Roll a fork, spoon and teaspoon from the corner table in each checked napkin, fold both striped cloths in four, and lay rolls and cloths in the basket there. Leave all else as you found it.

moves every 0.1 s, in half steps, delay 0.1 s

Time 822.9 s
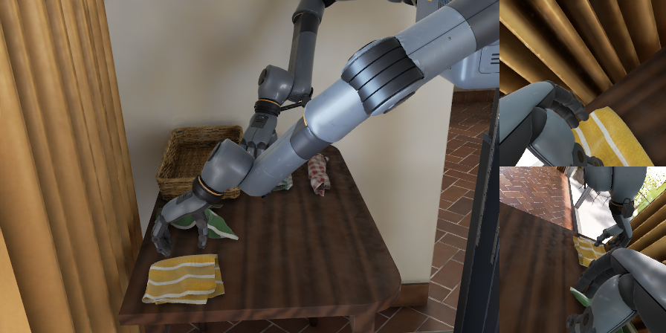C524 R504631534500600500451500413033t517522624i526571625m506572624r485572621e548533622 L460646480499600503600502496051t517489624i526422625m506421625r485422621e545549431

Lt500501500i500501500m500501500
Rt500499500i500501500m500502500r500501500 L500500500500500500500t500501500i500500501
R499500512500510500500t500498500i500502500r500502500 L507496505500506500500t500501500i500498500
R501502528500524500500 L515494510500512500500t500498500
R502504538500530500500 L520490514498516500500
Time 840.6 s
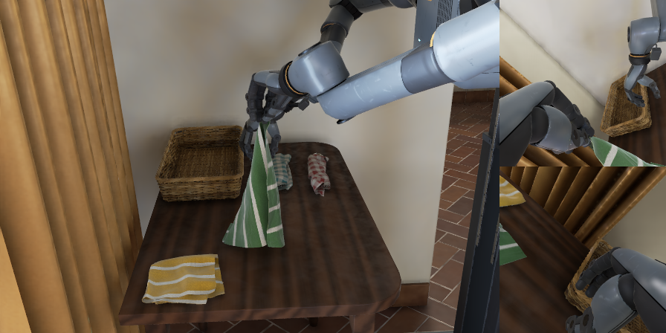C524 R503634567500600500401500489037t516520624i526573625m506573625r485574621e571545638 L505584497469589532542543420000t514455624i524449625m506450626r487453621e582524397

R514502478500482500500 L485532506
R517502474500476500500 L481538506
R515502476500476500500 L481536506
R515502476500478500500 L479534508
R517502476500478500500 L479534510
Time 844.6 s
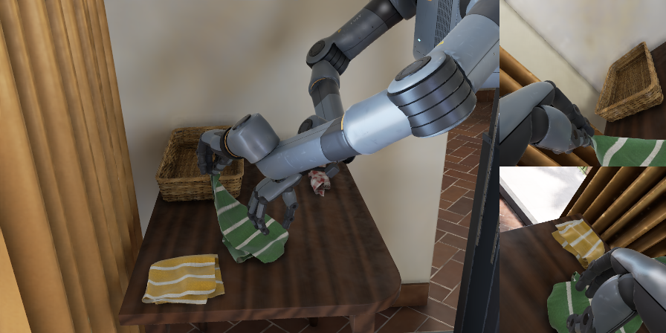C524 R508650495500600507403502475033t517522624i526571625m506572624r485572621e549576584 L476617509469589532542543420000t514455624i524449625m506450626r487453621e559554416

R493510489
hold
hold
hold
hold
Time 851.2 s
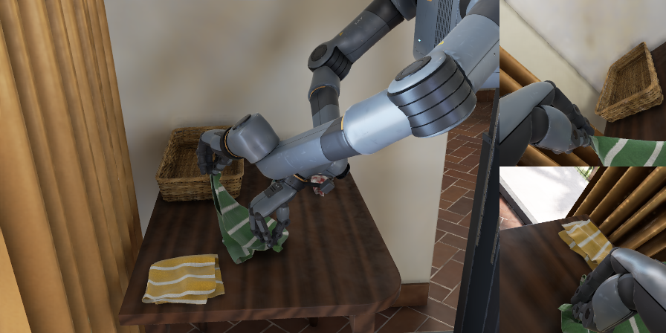C524 R506655493499600502406500466000t516537622i524547624m506546624r487548621e549576584 L476617509469589532542543420000t514455624i524449625m506450626r487453621e559554416

R503474508496488498500
R501484506
R500494502500498498500
hold
R500500500500500500500
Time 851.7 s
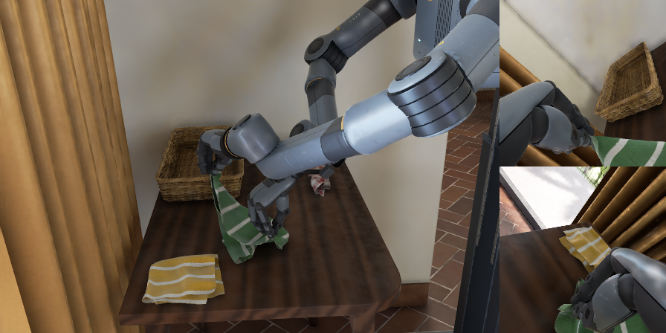C524 R506651494500600500408500461000t516537622i523547624m506546624r487548621e548574588 L476617509469589532542543420000t514455624i524449625m506450626r487453621e559554416

hold
hold
R506486519498492504500 L503486492498502502500
R510472537495482507500 L506474483
R511468545493480507500 L508468481
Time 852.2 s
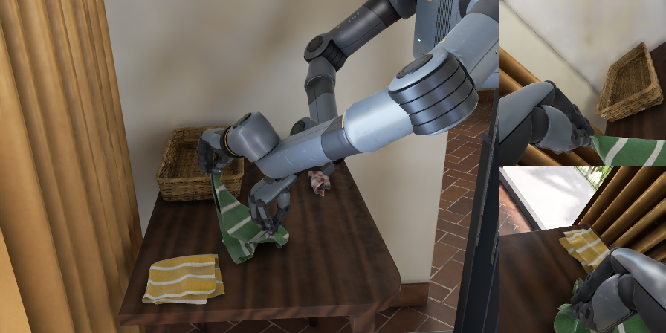C524 R507648498498600498411497455000t516538622i523547624m506546624r487548621e548572595 L477615507468589532541543420000t514455624i524449625m506450626r487453621e559551414

R511466545493480507500e506470566 L510470483500502500500
R511466543495480507500e505464562 L510470483
R509466541495480507500 L512472481500502500500
R507464540495480507500 L514476478498502500500
R509464541495480507500 L514476478
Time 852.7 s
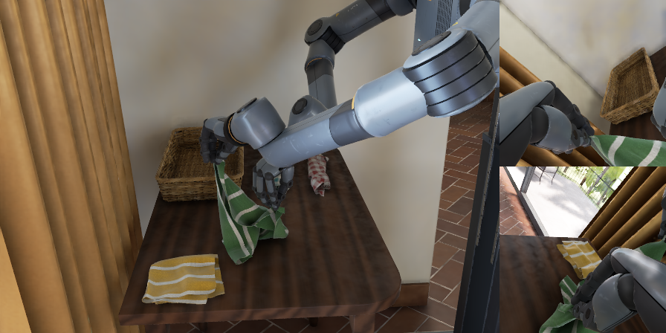C524 R509640509492599492420489441000t515538622i523547624m506546624r487548621e550565609 L479608502469589532539543419000t514455624i524449625m506450626r487453621e562545410

R509462539495480507500 L516474480500502502500
R509462539493480507500 L518476480500504502500
R506462538493482509500 L517478476
R506462538495484509500 L517478476500502500500
R506462538497484510500 L519478476502502502500
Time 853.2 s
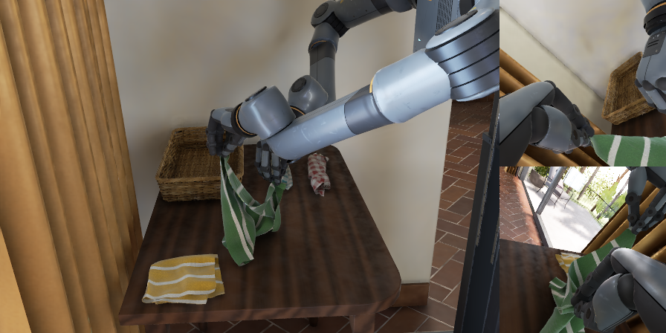C524 R511629519486598484434479428000t515540621i523547624m506546624r487548621e556556624 L484601496468589532537543418000t514455624i524449625m506450626r487453621e566538405

R506462538495486511500 L522480477
R504460538495486509500 L524482479500502500500
R502458538495486509500 L524480481500502502500
R500458538495484511500 L524482483500502502500
R500458536495484511500 L527484487
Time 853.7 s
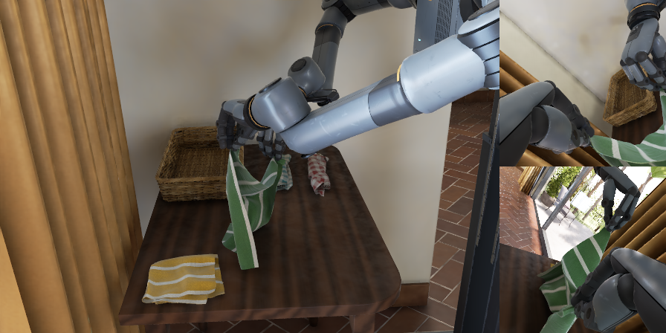C524 R512618529480595478447470421000t514540621i523547624m506546624r487548621e565546635 L490595490467588533535544417000t514455624i524449625m506450626r487453621e574533400

R500458532495486509500t506523490 L529484489500504502500
R501458530497486508500 L529484489
R501456528497486510500 L529484491498504502500
R497454527497488510500 L529484493498504502500
R497454525497490508500t506523489 L531486492500504502500
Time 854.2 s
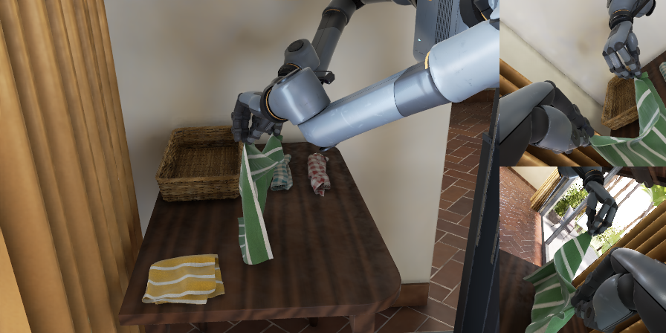C524 R512605538474592472461463416000t514541621i523547624m506547624r487548621e575538641 L498591487466588534531544416000t514455624i524449625m506450626r487453621e581529397

R495452523497490508500 L533488490500504502500
R494452521497490510500 L533488490500504502500
R494450519497492510500 L533486490500504502500
R494448517497492508500 L533488490500504502500
R494452515497490508500 L531490492
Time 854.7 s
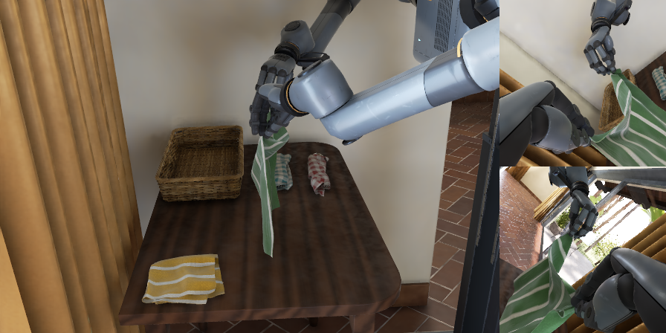C524 R510592544468589467472458414000t514541621i523547624m506547624r487548621e582531645 L507587485466587535527545415000t514455624i524449625m506450626r487453621e590525394

R495470509497494506500 L520494496498502500500
hold
R498500500m500491495 L500500500500500500500
hold
hold
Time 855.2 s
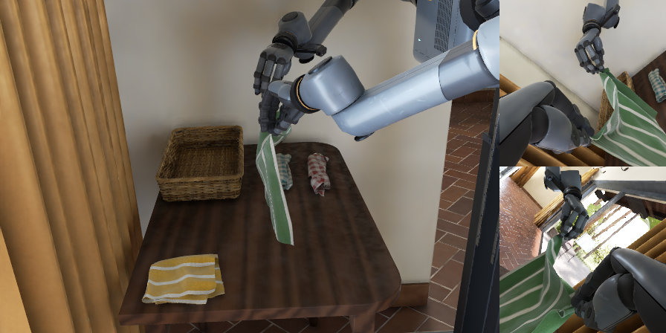C524 R509586545467587464477455414000t514541621i523547624m506547624r487548621e585528646 L510586484465587534526544414000t514455624i524449625m506450626r487453621e594522394

hold
hold
hold
hold
hold
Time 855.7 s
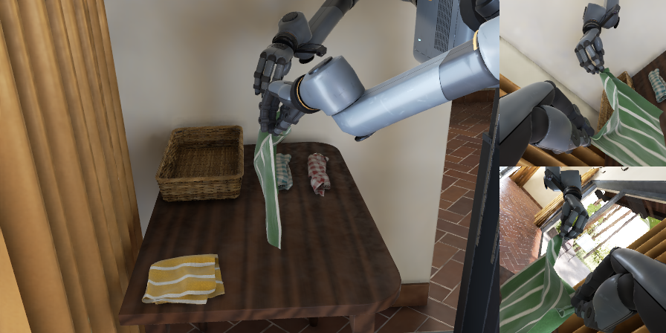C524 R509586545467587464477455414000t514541621i523547624m506547624r487548621e585528646 L510586484465587534526544414000t514455624i524449625m506450626r487453621e594522394

hold
hold
hold
hold
hold
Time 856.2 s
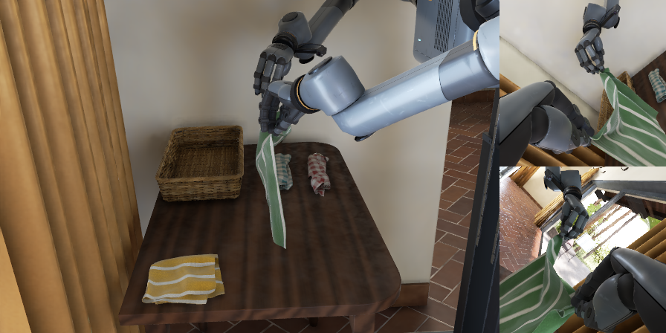C524 R509586545467587464477455414000t514541621i523547624m506547624r487548621e585528646 L510586484465587534526544414000t514455624i524449625m506450626r487453621e594522394

hold
hold
hold
hold
hold
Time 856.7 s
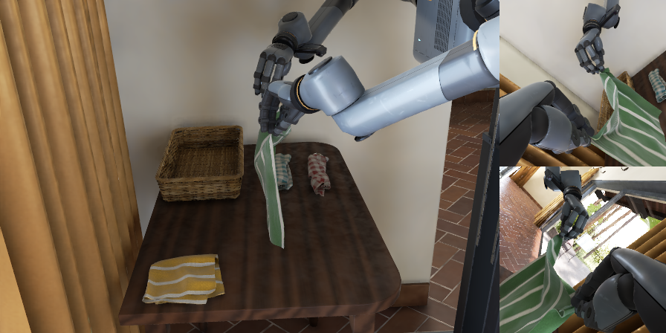C524 R509586545467587464477455414000t514541621i523547624m506547624r487548621e585528646 L510586484465587534526544414000t514455624i524449625m506450626r487453621e594522394

hold
hold
hold
hold
hold
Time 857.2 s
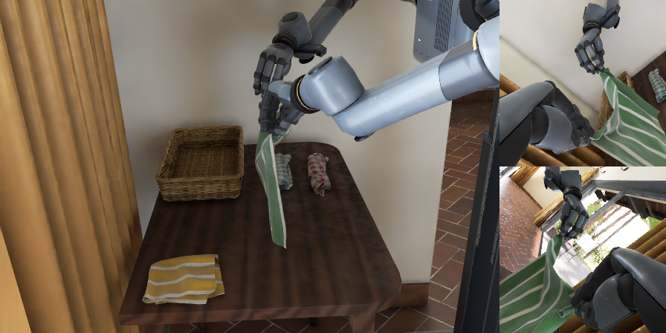C524 R509586545467587464477455414000t514541621i523547624m506547624r487548621e585528646 L510586484465587534526544414000t514455624i524449625m506450626r487453621e594522394

hold
hold
hold
hold
hold
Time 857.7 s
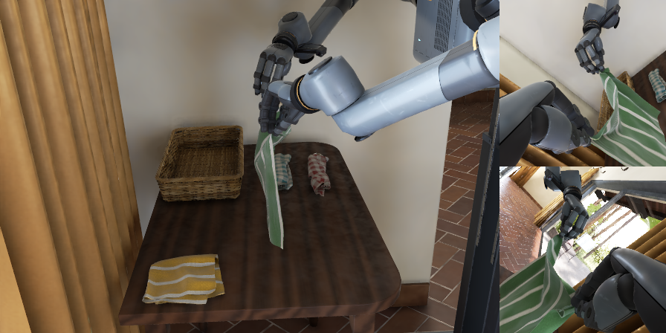C524 R509586545467587464477455414000t514541621i523547624m506547624r487548621e585528646 L510586484465587534526544414000t514455624i524449625m506450626r487453621e594522394

hold
hold
hold
hold
hold
R518500500500496498500 L518500496500504500500
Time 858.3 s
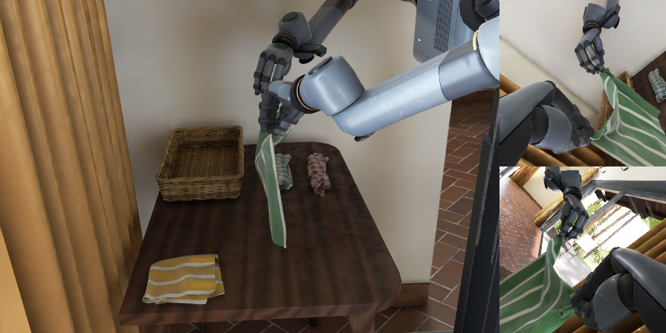C524 R509586545467587464477455414000t514541621i523547624m506547624r487548621e585528646 L510586484465587534526544414000t514455624i524449625m506450626r487453621e594522394

R536500500500492498500 L535500492502508498500
R544500501502490498500 L545500491502510496500
R544500501502490498500e521492504 L545500493500510496500
R542502501500490496500e523494505 L541502493500508498500
R540504501500492496500e523488505 L542504495500508498500
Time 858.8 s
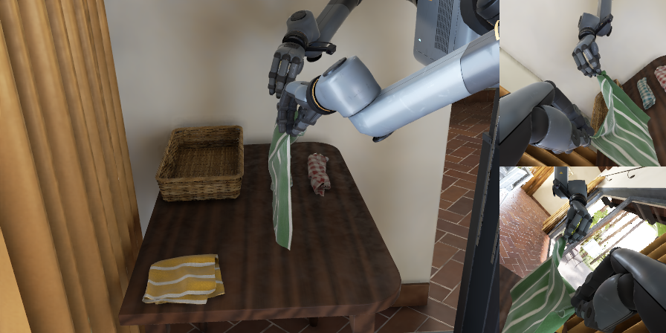C524 R519587545471588462483456412000t514541621i523547624m506547624r487548621e589526646 L520586482470588537521544413000t514455624i524449625m506450626r487453621e599518394

R540504499500492496500e516486500 L542504495500510496500
R542504499500490496500 L541502493500510496500
R544504499500488496500 L543504493502510496500
R546506499502488496500 L545506493502510496500
R550508498502488496500 L550508494500512496500
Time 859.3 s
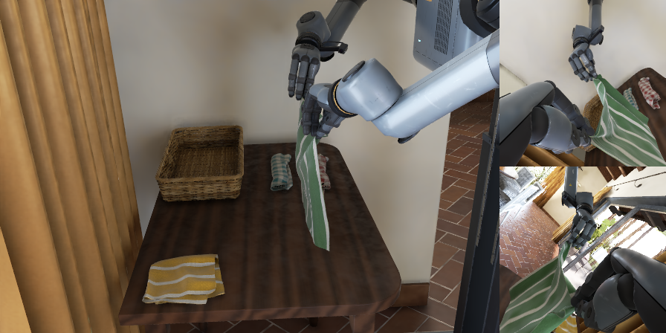C524 R531588545478589459490456411000t514541621i523547624m506547625r487548621e594522647 L532588481476589540514544411000t515455624i524449625m506450626r487453621e604512394

R550510498502488496500 L550510494499512494500
R542512499499488494500 L542510495499512494500
R532514498499490494500 L534514496499512494500
R514520498504492496500 L516520498497510494500
R496526500506494495500 L498526500495506494500
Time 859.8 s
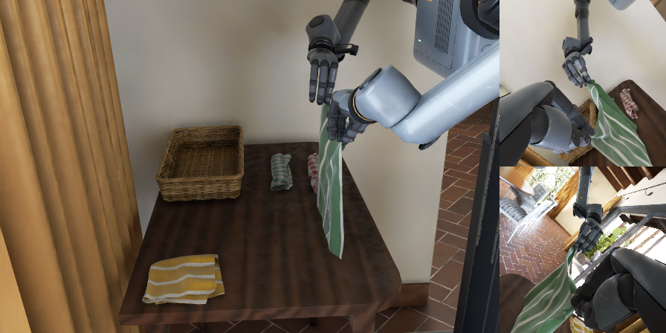C524 R543591544486590458497457410000t514541621i523547624m506547625r487548621e597519647 L544591479484590541507543410000t515455624i524449625m506450626r487453621e608508395

R480534500506496495500 L482534500495504494500
R474538499506498495500t506522490 L474540501494504497500
R471538497506498497500 L472538501494502497500
R471532497508498497500i499485492m500493495r500502500 L472532499494502497500
R470528499508500497500i499488493m500495495r500504500 L470528499494502497500
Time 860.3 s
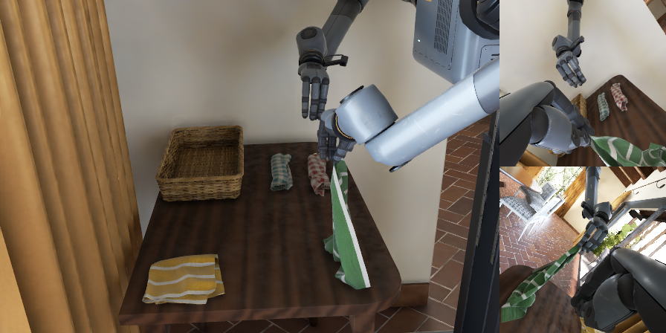C524 R536602544491593464498463407000t514542621i523546623m506547625r487548621e587531646 L537601479489592537505537407000t515455624i524449625m506450626r487453621e599521393

R466526500506500497500 L468526500494500497500
R464524498506498497500r500502500 L466526500494500497500
R464524498506498497500t504513493i499491495m500496497 L464526500494502497500
R464524498506500497500t503505497i500495498m500498499 L464524500494502499500
R464524500t502496500i500499500m500500501 L464524500494500499500
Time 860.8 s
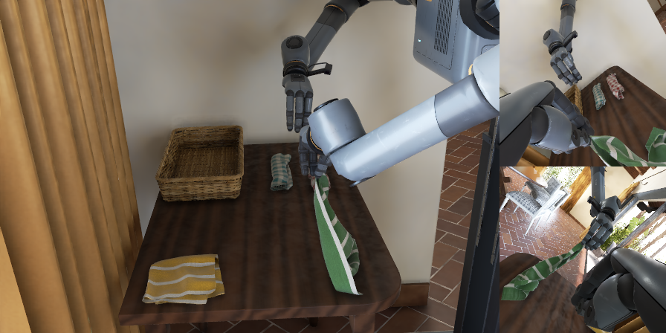C524 R528608544494595468498468405000t515544620i524548624m506550624r487551621e580536644 L529608479492594532505532406000t515455624i524449625m506450626r487453621e592528394

R464522500504500500500t501492502i500503501m500502501 L466524500496500498500
R466522500504500500500 L466522500496500498500
R464522498504500500500m500501500 L464522500
R466524498504500500500t501503499i500498499m500498499 L464524500496500500500
R466524498504500500500t502516494i499490496m500495497 L466524500
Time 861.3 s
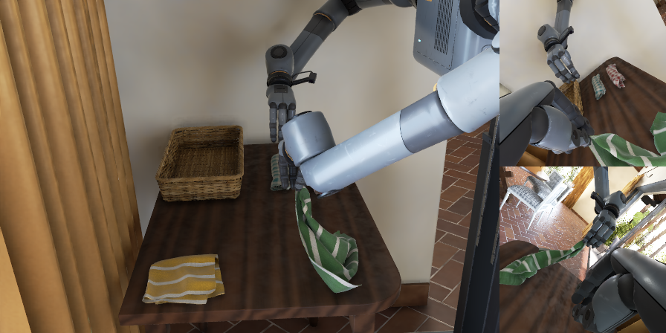C524 R518615544495596472498471404000t515536622i524551625m506552625r487552621e572541640 L519615479494596528506529404000t515455624i524449625m506450626r487453621e583535396

R466524500504500500500t500496502i500502501m500501501 L466522498496500498500
R466522500t500496502m500502501 L466524498
R466524500502500500500t500497502 L466526500496502500500
R466526498504500500500t500502501i500501500 L466526502
R468526498 L466524500496500500500
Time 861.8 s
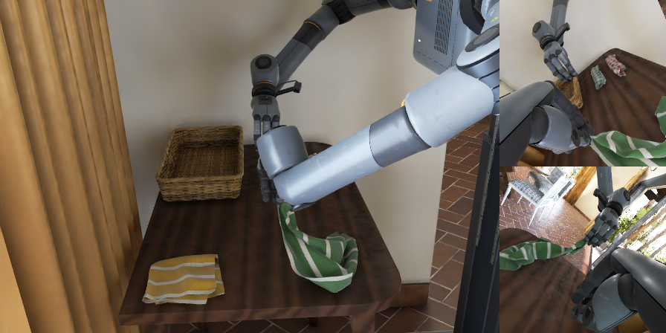C524 R508622544496597474498474403000t516536623i524552625m506552625r487552621e565546635 L509622479495597525505526403000t515455624i524449625m506450626r487453621e575541401

R468526500504500502500t501503500 L468526500
R468526500t501504500i500499500 L468526500496500500500
R468526500504500500500t502506498i500495498m500498499 L468526500
R468528500t503517493i499488495m500494497 L468526500496500500500
R468528498502500502500t503520492i499487495m500493497 L468528500
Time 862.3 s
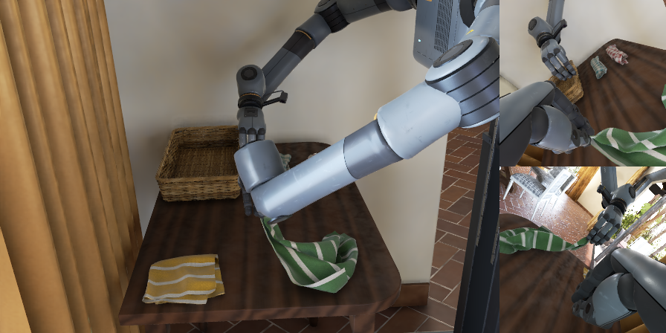C524 R498630543496597478498478403000t516541622i524551624m506550624r487552621e558552627 L499630479495597522505523403000t515455624i524449625m506450626r487453621e566548407

R472526499502500502500t502510496i499493497m500497498 L470526501496500500500
R482514500t501501499i500498499m500499500 L482516500
Rt500499500i500499500m500500501
Ri500499500m500500501
R502500500m500500499
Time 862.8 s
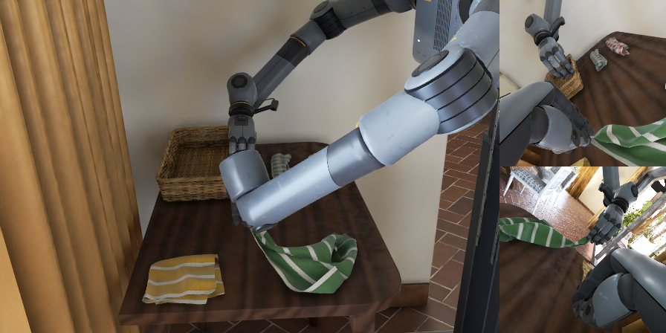C524 R494634543496598478499478402000t516540623i524552625m506550625r487552621e556555624 L495634479495598521505521402000t515455624i524449625m506450626r487453621e563551411

Rm500500499 L502500500
hold
Rt501502499
hold
hold
hold
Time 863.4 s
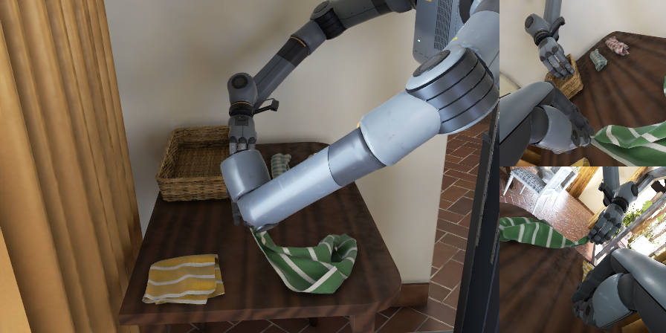C524 R494634543495598479499478402000t516540622i524551625m506550624r487552621e556555624 L495634479495598521505521402000t515455624i524449625m506450626r487453621e563551411

Ri500498499
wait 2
R535502492494502499500t501501500i500499499m500501500r500501500
R568506482486502500500t501495501i501506501m500507501r499507501
R580510477482502500500t501488501i501509500m500516502r499514501
R576512475480502500500t500486501i502517501m500511500r499511500
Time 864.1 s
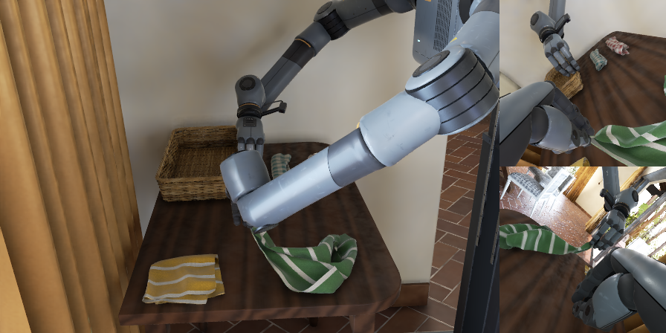C524 R501635541496596474498474404000t517539623i524552625m506552624r487554621e560556627 L495634479495598521505521402000t515455624i524449625m506450626r487453621e563551411

R569518474480502498500i501513500m500511500r499508499
R563522473482502498500r499506499
R561524471482502498500m500504500
R557526471480502498500r500502500
R555530470480502498500
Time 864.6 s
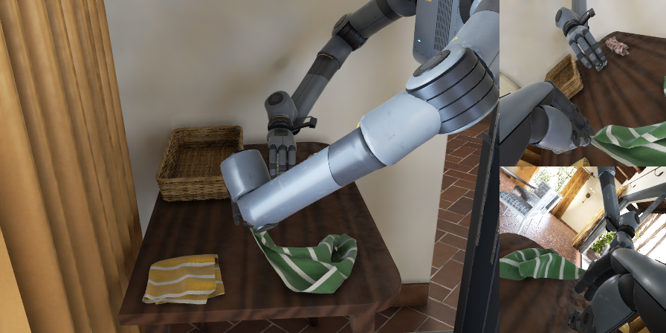C524 R522640532496589455495455411027t517525624i525569625m506569625r485569620e577569630 L495634479495598521505521402000t515455624i524449625m506450626r487453621e563551411

R551530468482502500500
R547532468486502500500
R541534467490502499500
R536538462494502501500
R533542458
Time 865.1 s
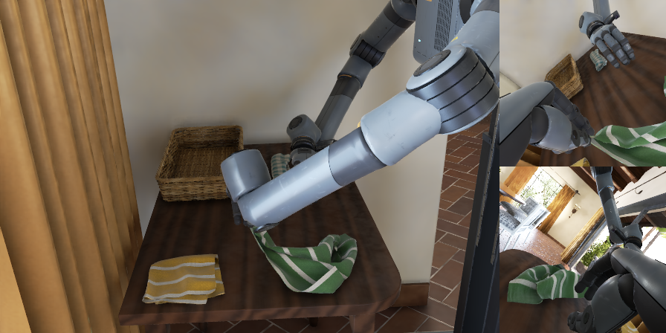C524 R533647524495583444493444418027t516525624i525569625m506569625r485569621e586579626 L495634479495598521505521402000t515455624i524449625m506450626r487453621e563551411

R529548452
R523548453
R513530470
hold
hold
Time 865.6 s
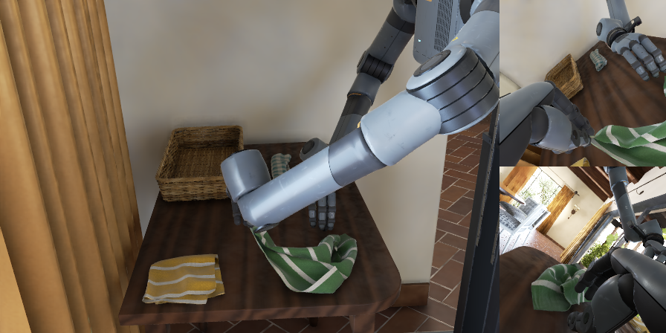C524 R540659513495582443493443418027t516525624i525569625m506569625r485569621e589588617 L495634479495598521505521402000t515455624i524449625m506450626r487453621e563551411

hold
hold
R499500492
R500502482
R499502478
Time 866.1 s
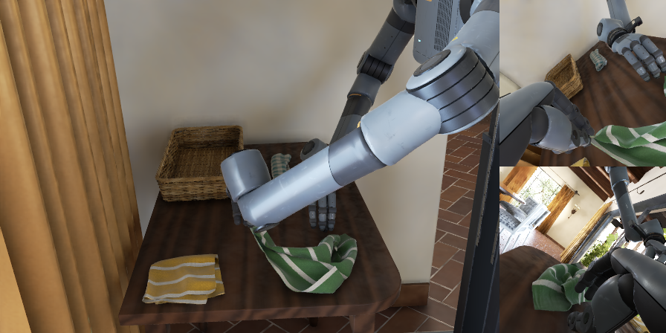C524 R540659511495582443493443418027t516525624i525569625m506569625r485569621e588589616 L495634479495598521505521402000t515455624i524449625m506450626r487453621e563551411

R500502480
R502502480
R502502482
R501500488
hold
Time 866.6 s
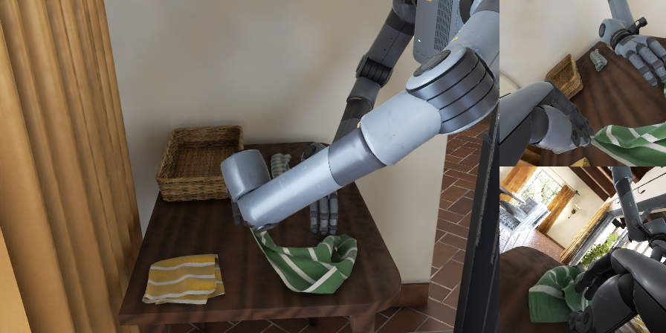C524 R540659506495582443493443418027t516525624i525569625m506569625r485569621e587591613 L495634479495598521505521402000t515455624i524449625m506450626r487453621e563551411

hold
hold
R501500506
R501502510
R501502508
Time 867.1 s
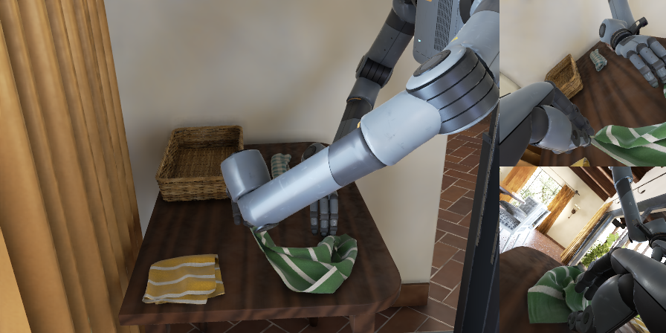C524 R540659507495582443493443418027t516525624i525569625m506569625r485569621e587590613 L495634479495598521505521402000t515455624i524449625m506450626r487453621e563551411

R500504504
R502506500
R504506496
R501504494
R501504492
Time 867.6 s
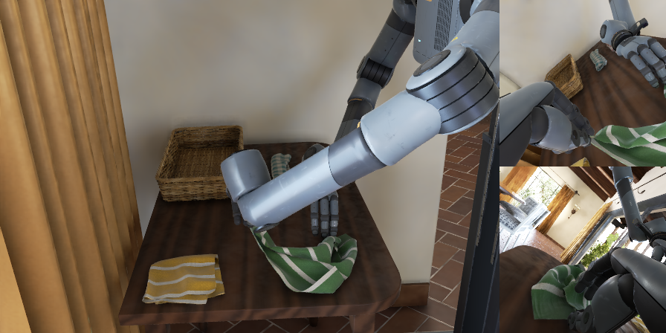C524 R541661507495582443493443418026t517526623i525569625m506569625r485569621e588591613 L495634479495598521505521402000t515455624i524449625m506450626r487453621e563551411

R501502490
R502502486
R502502482
R502502482t501498501
hold
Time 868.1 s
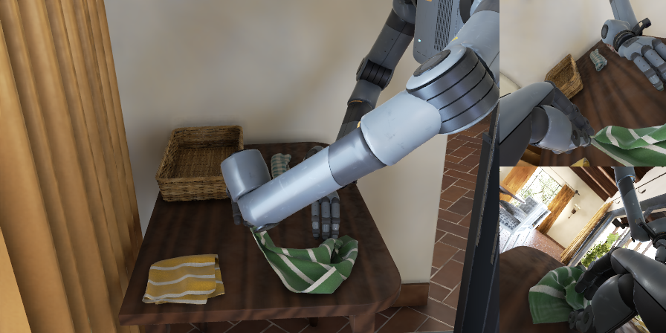C524 R541661503495582443493443418026t517526623i525569625m506569625r485569621e587592611 L495634479495598521505521402000t515455624i524449625m506450626r487453621e563551411

R500502496t500497501
hold
Rt500496500
Rt500501500i500497500m500497500r500498500
R500502500t500504500i499494500m500495500r500496500
R500502502m500495500r500496500
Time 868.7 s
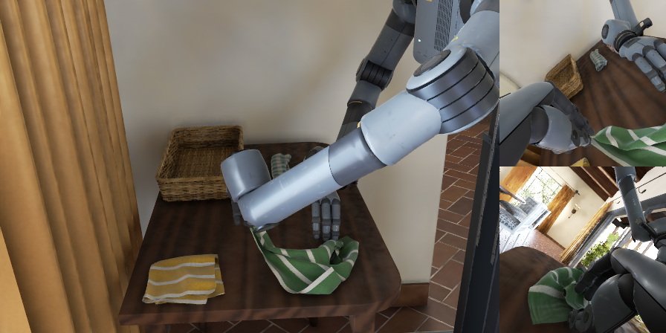C524 R541661503495582443493443418023t517527624i525567625m506567625r486567621e587592610 L495634479495598521505521402000t515455624i524449625m506450626r487453621e563551411

R500502502t500504500i499494500m500495500r500496500
R500500504t500504500i499494500m500495500r500496500
Rt500504500i499494500m500495500r500496500
R500500502t500504500i499493500m500494500r500496500
R500502502t500505500i499493500m500494500r500496500
